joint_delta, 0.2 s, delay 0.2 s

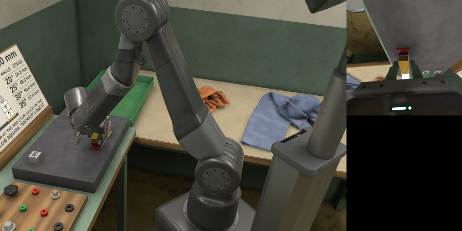R joints -37 39 106 -48 42 -58, 510 147 53, 34 -37 -87, 73 69 -1, 34. Torso joints 498. Base. Camera -383 552 745, 65 -55 -52, -60 -80 8

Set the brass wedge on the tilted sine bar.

R471387495582597411527 B500500500
